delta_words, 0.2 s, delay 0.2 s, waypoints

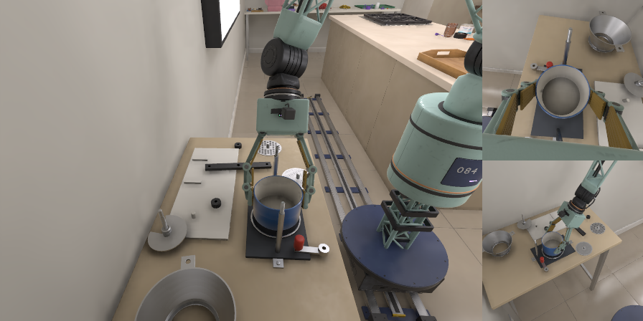R 79 444 426, -6 83 -56, -100 0 10, 119. Camera 527, -1 60 80, 100 2 0

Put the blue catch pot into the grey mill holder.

R down 16 close 13
